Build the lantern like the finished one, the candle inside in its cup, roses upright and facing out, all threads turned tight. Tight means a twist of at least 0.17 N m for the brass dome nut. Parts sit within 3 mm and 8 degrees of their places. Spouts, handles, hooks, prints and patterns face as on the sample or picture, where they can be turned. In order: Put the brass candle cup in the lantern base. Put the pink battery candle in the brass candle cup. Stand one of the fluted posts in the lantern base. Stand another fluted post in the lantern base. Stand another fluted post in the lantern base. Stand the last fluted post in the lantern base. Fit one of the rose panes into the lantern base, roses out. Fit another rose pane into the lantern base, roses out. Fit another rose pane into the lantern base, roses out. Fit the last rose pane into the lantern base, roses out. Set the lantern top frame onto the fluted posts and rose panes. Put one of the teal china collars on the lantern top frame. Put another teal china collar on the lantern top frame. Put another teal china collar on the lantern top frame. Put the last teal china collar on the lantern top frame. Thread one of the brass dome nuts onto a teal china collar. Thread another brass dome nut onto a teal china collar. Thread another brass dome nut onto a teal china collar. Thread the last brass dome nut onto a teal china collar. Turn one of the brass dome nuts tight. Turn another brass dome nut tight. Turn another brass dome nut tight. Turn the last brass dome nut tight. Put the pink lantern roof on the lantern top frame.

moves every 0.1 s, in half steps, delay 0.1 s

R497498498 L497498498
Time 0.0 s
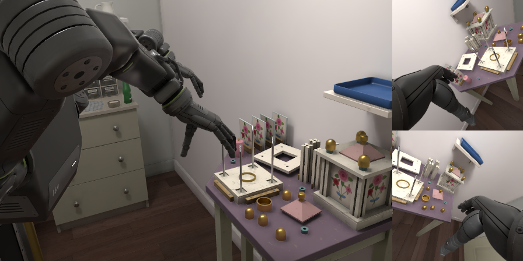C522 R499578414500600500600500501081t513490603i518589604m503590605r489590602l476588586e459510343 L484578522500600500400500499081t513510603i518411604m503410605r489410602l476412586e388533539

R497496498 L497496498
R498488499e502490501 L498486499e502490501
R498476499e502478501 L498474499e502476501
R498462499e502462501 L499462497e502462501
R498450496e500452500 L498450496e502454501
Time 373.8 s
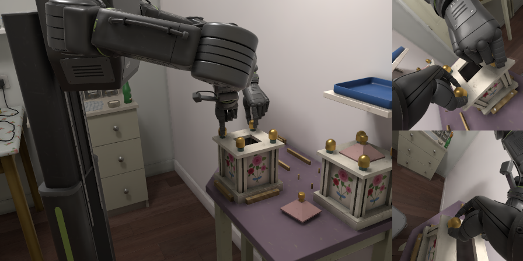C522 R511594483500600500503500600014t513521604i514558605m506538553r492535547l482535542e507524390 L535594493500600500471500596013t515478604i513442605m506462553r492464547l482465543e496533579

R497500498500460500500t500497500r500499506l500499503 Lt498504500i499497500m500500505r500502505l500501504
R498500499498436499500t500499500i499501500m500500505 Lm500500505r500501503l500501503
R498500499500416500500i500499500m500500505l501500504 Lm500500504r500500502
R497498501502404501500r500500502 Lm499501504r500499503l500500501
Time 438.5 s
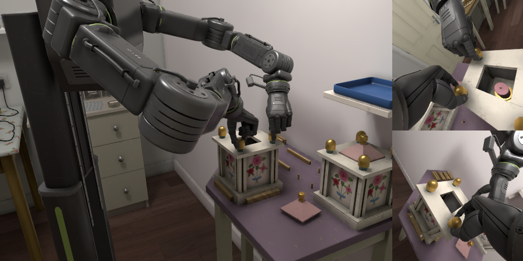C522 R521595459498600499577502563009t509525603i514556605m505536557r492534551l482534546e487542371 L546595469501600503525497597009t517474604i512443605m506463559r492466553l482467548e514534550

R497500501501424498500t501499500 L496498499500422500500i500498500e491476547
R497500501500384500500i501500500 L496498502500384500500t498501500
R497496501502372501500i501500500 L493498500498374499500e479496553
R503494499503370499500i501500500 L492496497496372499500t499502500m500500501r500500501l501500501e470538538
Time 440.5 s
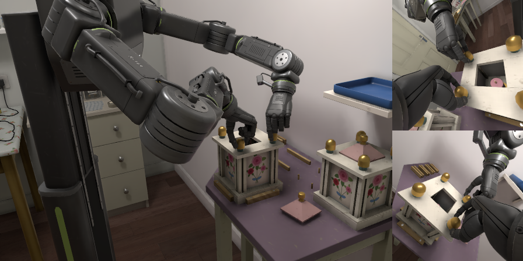C522 R521594458500600500587500549012t509522604i516558605m505536557r492534552l482533547e487545372 L546594469500600500541500591013t515478604i513441605m506463560r492467553l482467548e514536547

R497498501500446500500t502503500i500498500 L497498501500446500500
R497500501500422500500 L499500502501422498500t500499500
R497500501499394502500e530422491 L496500502501396498500
R500498500500376500500 L494498501498376499500e479508539
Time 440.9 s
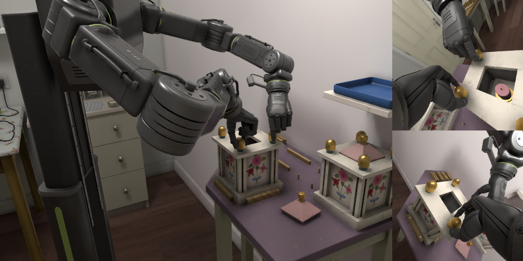C522 R521595459499600499567501574011t511523604i515557605m505536558r492534552l482533547e487540369 L546595469500600502510498599014t514478604i512441605m506463560r492467553l482467548e513535553

R503496499503370499500t502501500i498499500m500500505r500500503l500499503 L494496498496368499500t499499500i500502500m499500503r499500502l500500502
R506496499503366499500t502509498i499490497m500500503r500500502l500500502 L498496496496362499500t499498500i500505500
R503494502504372501500t502517495i501482494m500501500r499501499l500500499 L502494497495368497500t499501500i500501500
R501492503506440502500t500520493i502478492m500500497r500500497 L504496498496438495500t500495499i501506498m500499500r500499500l500500499
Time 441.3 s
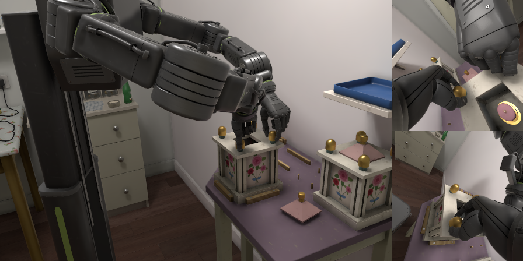C522 R521595458500600497501503600010t514525604i514558605m505536561r492533554l482533549e494529371 L545595469498600502442497582012t513477604i512441606m505464562r491467555l482467550e509538558

R498494503503526502500 L502496501498526496500t501488497i502514496m500500498r500500498l500500498
R496496502500594500500t498520492i503478492m500500497r500500498l501501498 L498498503501594498500t502480494i503520494m500500497
R493496503500624500500t498521492r500500498e459518461 L496498502500622500500t501478492i503520493r500500498l501500498
R495496504503632499500m500500497r500500498l500501498 L502498504498630499500i503522492m500500497r500500498l501499498
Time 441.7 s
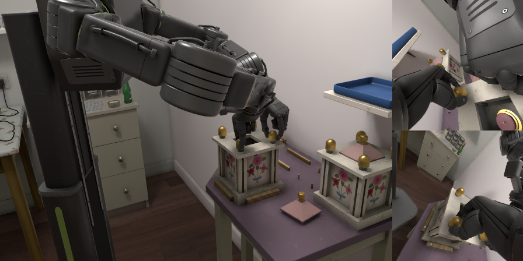C522 R521595458500600498495502600008t512526604i512556605m505536558r492534551l482533546e495528372 L545595469499600502437498578008t514474604i513444605m505463560r491466554l482467549e509540558

R498496503504636498500t504519493i503480493m500500498 L506496502497634501500t499484494i503520492l501500499
R503494502505640496500t505508498i501491498m500500499 L504494501496638499500t498494498i502509497m500500499
R507494500503642495500t503499501i500501500m500500502r500500501l500500501 L503494499494638501500t496501500i501500500m500500502r500500501l500500501
R509494497503582495500t503497501m500500502 L499494497493580503500t494503500i501500500m500500502
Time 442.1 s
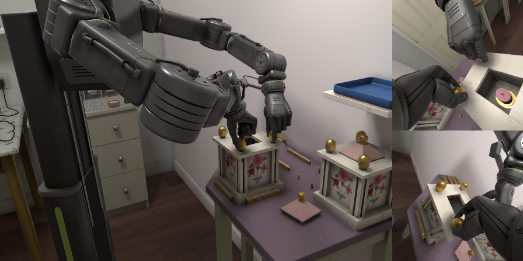C522 R520595459498600498564503577006t507527603i513556605m505536555r492534549l482534545e488538370 L545595469501600503507497600005t521471603i512444605m505463558r492467552l482467547e512535553

R505496496502494497500t502497500i499502500e500492493 L502496497496492502500t495505501i500498500l500500501e499496504
R501498498501438498500t500498500i499502500 L499496494497438501500t497503500
R498498499501428498500 L497496498497430501500i500499500
R497496501501440498500t500499500i500501500 L496496499497442501500t498500500
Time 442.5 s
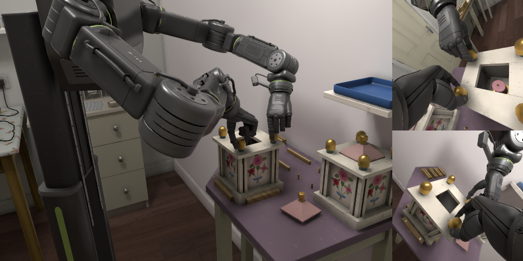C522 R522595459499600500577501563012t509523604i513558605m505536557r492534550l482534546e487542370 L546595469501600501524498597011t517476604i513442605m505463560r492466553l482467548e513535551

R497498501500450500500i500499500 L494498501499452502500t498498500
R497498501500454500500t501497500i500499500m500500502r500500502l500500501 L496498499500454500500i500501500
R498498499500456500500t502497500i500500501m500500503 L496498499500456500500
R498500499500444500500t502498500i500501500m500500502l500500501 L496498499500444500500t500498500e490506515
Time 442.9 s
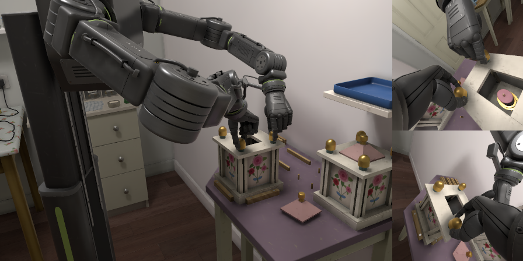C522 R521594459500600499553500585014t509521604i513559605m505536557r492534551l482534546e489535368 L546595469500600501492499600012t514477604i513441605m505463560r492466553l482467548e512534556

R498500499499418502500t502499500m500500502r500500503l500499503 L496500499500418500500
R498500499499392502500t502504501i500495500m500500503r500500503l501499503 L496500499500392500500t499502500i499502500m500500503r500500502l500501502
R502496501502372501500i500496500 L498498499498370499500i499503500
R499494504504390501500t501505500i500498500 L503496499497386498500t499495499i500505499m500500502l500500501
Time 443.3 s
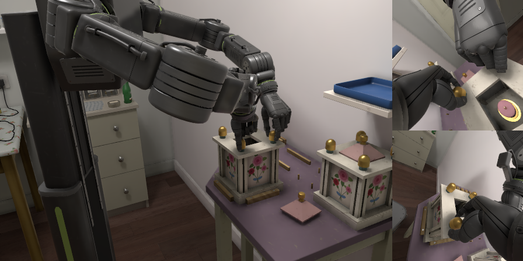C522 R521595458500600498513502599015t512520604i513559605m506536560r492533554l482533549e493529370 L545595469499600502453498588011t513477604i513442605m505464560r492467554l482467548e510536558

R497494505504466501500t501503499i501495499 L504496501498464496500t501485496i502514496m500500498r500499498l500499499
R496496502503550499500t501509497i502488497m500500498r500501498l500500499 L500496500498548496500t502478492i503522492r500500497l501500498
R494498501500604500500t501516494i502483494m500500497r500500497l500500498e467498459 L496498502498604499500t502479493m500500497l501500498
R493496503503622499500t502520492i503479492 L498496503498624499500i503520493m500500497r500500498l501500498
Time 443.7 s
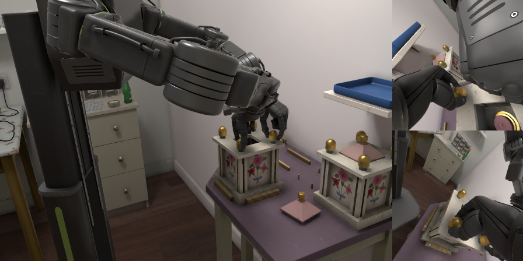C522 R522595458500600498483502599010t513524604i513556605m506536561r492534555l483533549e496528374 L545595469499600501428498569008t513475603i513444605m505464560r492466553l482467549e509541557

R493496503503630499500i503479492m500500497r500500498l500500498 L502496501497630501500i504522492r500500498l501500498
R498494503504634498500t506517495i503482494 L507494500496632499500t499487495i503518494l500500499
R502494501503640495500t505506499i500493498m499500500l501500500 L506494499496638499500t497496499i501507499m500500501r500501500
R504494501503638495500t505498501i499500500m500500502r500500501l500500501 L501494498494636501500t495502500i500499500r500500501l500500501
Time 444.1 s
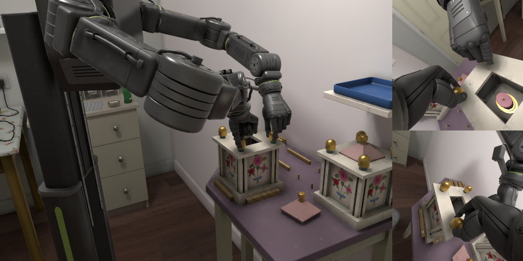C522 R521595459498600498551503586007t505526603i514555605m506536558r492534552l482533547e490534369 L545595469500600503491497600004t519470603i512444605m505464557r492467551l483467546e512534555

R498500499500464500500t505497501i499501500 L497498501500464500500t494504501i500499500
Rt501496500i499503500 Lt495506501i500498500
hold
hold
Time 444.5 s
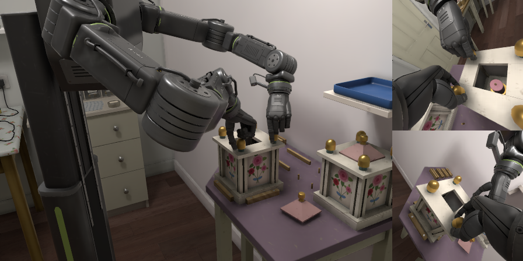C522 R520596459496600496568506573011t509524603i513558605m506536559r492534553l482533548e489539371 L546596470501600507516493598009t516473603i512439605m505464559r492467552l482467547e513534551

hold
R500492500505490496500t501498500i500501500 L495492497493490500500t500501500
R503488499508486496500t500498500 L494490494488484500500
R503490499508474496500t501498501 L496490495490472501500
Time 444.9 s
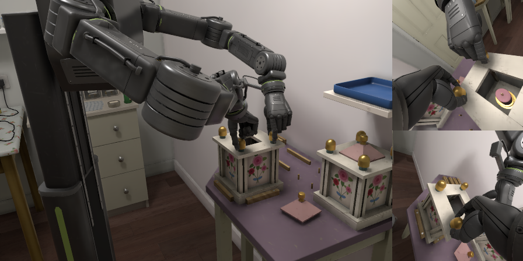C522 R521595459498600498554503584013t509522603i513559605m506536559r492534553l482533548e489535369 L545595469500600503494497600011t515476604i512440605m505464559r492467552l482467547e512533555

R500494500504460498500t502497501i500501500m500500501r500500502l500500501 L497494498494460498500t500499499
R498496499501440498500i500501500m500500502 L496498499498440499500e490508515
R498498499500422500500t502498500i500501500l500500501 L496498499500420500500
R500498500500408500500i500501500m500500502r499500501l500500501 L497498501500406500500t500498499
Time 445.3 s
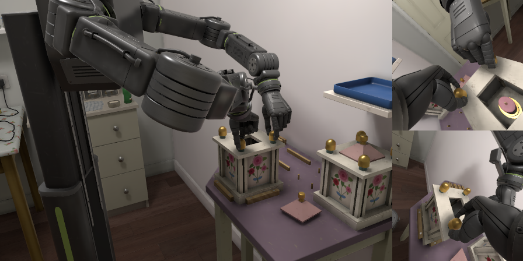C522 R521594458500600501535499594017t511519604i513560605m506536560r492534554l482533548e490531368 L545594469500600499473501596013t515478603i512440605m505464559r492467552l482467547e511533558

R501496503502402501500t501499500 L498498499498400499500t500502501m500500501r500500501l500500501
R499496504503400499500 L501496498498396496500t499504501i500499500m500500502r500500502
R498496503504404501500 L501496498498400496500t499505501l500500501
R496496502504430501500 L500496500498428496500m500500502l500500501
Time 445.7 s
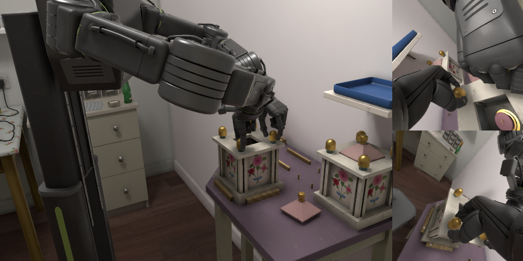C522 R522594458500600500482500598018t512518604i513561605m506536562r491534555l482533549e496528373 L544594469500600499427500569014t514478604i512440605m505464559r492467553l482467548e508541558

Lr500500501l500500501
Lt499502500m500500502r500500501l500500501
L497498501500496500500
Lr500500501
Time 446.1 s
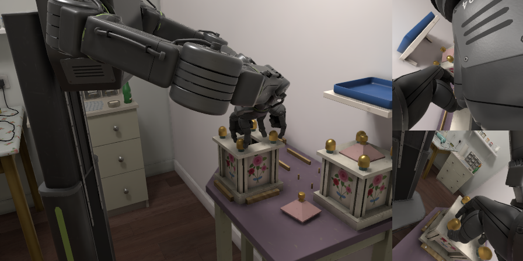C522 R522594458499600502453498588019t512518604i513561605m506536562r491534555l482533549e499530378 L545594468502600499410502543017t514481604i512439605m505464561r492467554l482467549e507546554

hold
R499500502497504501500t501505500i500495500 L500502500502504501500t499495500i500505500
R502502501496508499500t500511500i500490500 L503504502503510502500t500490500i501510500
R502504501497510498500t500507500i500493500 L505504503504512505500
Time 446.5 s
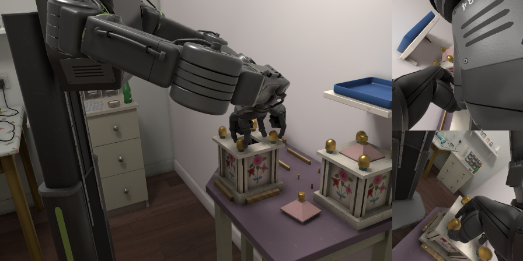C522 R522594459499600501454499589015t513520604i513559605m506536562r491534555l482533549e499530378 L545594468501600499410502543015t513480604i513441605m505464562r492467555l482467549e508546554

R500502500497510498500t501506498i501494498m500500499 L502502504502510504500t501495499i501506498m500500499r500499499
R499502502498510499500t502517494i503484494m500500498r500500498l501500498 L501500503502510501500t501484494i502516493m500500498r500500498l501500498
R499500502500512500500t503528488i504474488m500500497 L501500503500512500500t502473488i504526487m500500497r500500497
R499500502500518500500t504528488i504474488r500500498 L501500503500518500500t502473488i504527488m500500497
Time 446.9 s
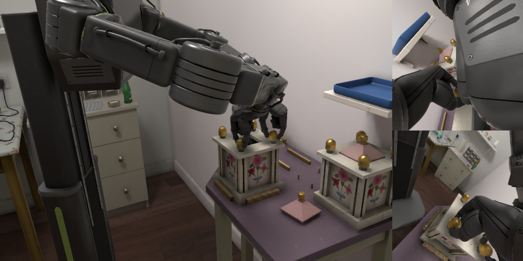C522 R522594458500600499459500591009t512524604i514554605m506536561r491534554l482533548e499529378 L545594469500600501413499549009t513476604i513445604m505464561r492466554l482467548e508544554

R497498501500526500500t504529488i503473487m500500497r500500498l500500498 L499498502500526500500t503471487i505527487m500500497r500500498l500500498
R497498501500530500500r500500498e493488486 L499498502500530500500m500500497r500500498
R499498502500532500500t506529487m500500497r500500498l500500498 L499498502500532500500r500500498l500500498
R499498502500534500500i503473487r500500498 L499498502500534500500t501472488m500500497r500500498l501499498
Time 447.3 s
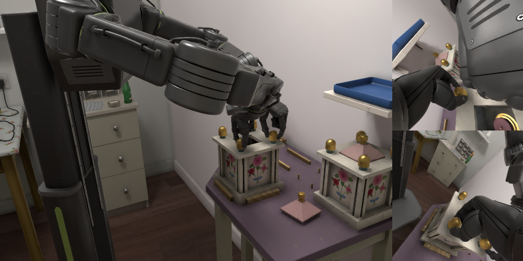C522 R522594458499600500473500596008t510524604i515554605m506536558r491534552l482533546e497529375 L546594469500600501421499561008t515475604i513446604m505464557r492467551l482467546e508543556

R499500502500534500500 L499498502498534499500t499475490i504524490r500500498e506478509
R499498502500534500500t509529487m500500497r500501498l500501498 L499498502498534499500t497478492i504522492m500500498r500500498l500499498
R500498500500534500500 L497498501498534499500t497477490i504524490m500499498r500499498
R500498500501534498500t512530487r500501498 L498500499500534500500t497474488i503527487
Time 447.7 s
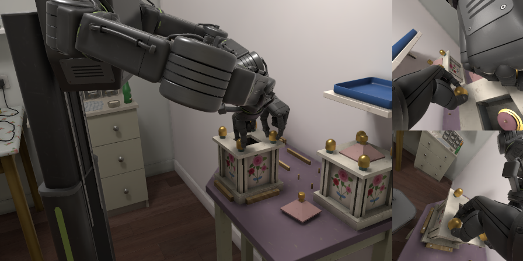C522 R522594459499600500491500600008t507524603i515553605m506536555r492534549l482534544e496527373 L546594469500600501434500575008t517475604i515445605m506464554r492467549l482466544e509540558

R502498501499534497500 L498500499500534500500t497473488i503529486l500499499
R502498501499530497500t514530486m500501499r500501499l500501499 L499500502500530500500m500499499r499499499
R502498501500524500500 L499498502500522500500t496473488
R502498501500518500500t515530486r500501499 L499498502499516502500
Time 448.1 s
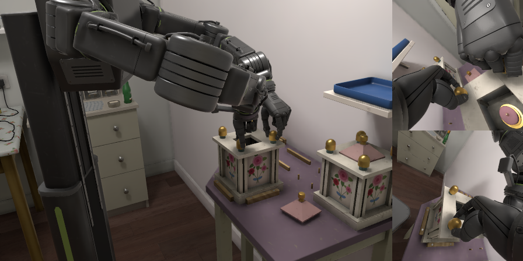C522 R522594459500600500509500600008t507524603i516553605m506537553r492535548l481535543e495526371 L546594469500600501449500586008t519474603i513445605m506462553r492465547l482465543e510537558

R500498500500514500500 L497500501500514500500
R500498500500514500500t516531486r500501499 L497500501500512500500t493473488r500499500
R500498500500512500500 L497498501500512500500
R500498500500512500500 L497498501500512500500
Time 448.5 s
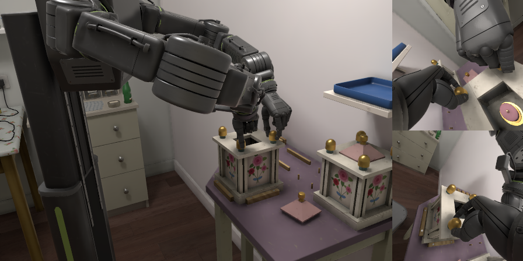C522 R522594459499600500517500599008t507524603i516553605m506537553r492536547l481535543e494526370 L546594469500600500455500589008t519474604i513445605m506462553r491465547l482465543e510536558

R500500500498512499500t517531485 L497500501500512500500
R500500500498514499500 L497500501500512500500
R500498500498514499500e500498500 L497498501500512500500t491474488i505529486
R500498500500512500500 L500498500500512500500
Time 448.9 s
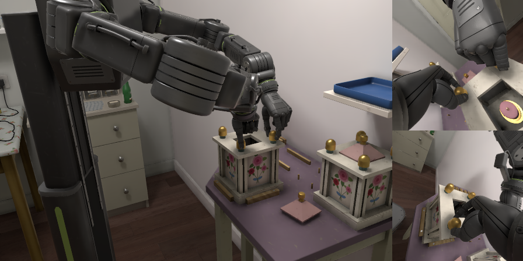C522 R522594459499600500523501597009t508524604i516553605m506537553r492536547l481535543e493527370 L546594469500600500461500592008t519474604i513445605m506462553r491464547l482465543e510535558

R500500500500512500500t518531484 L502498501500512500500
R501502498500512500500t509527487i503473487 L505500503500512500500
R503502495500512500500t493512495i503475487 L505500503502512501500
R500500493498512499500t492501503i504477488 L505500503503512499500
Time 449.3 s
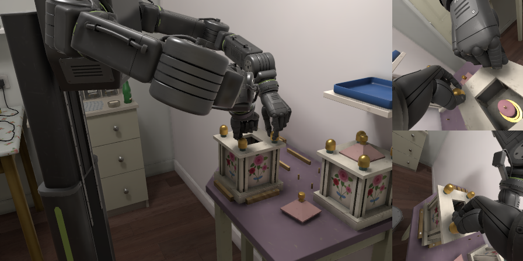C522 R522594460499600500530500596000t525551592i515546603m506537553r492536547l481535543e493527370 L545594468500600500467500595004t513472603i515447605m506462553r491464547l482465543e511534558

R501500491498512499500t493501502 L505500503501510498500
Ri504478489 L505500503501508498500
Rt494501500i505477488
Rt494502499i505477487 Lt503475488i503528486
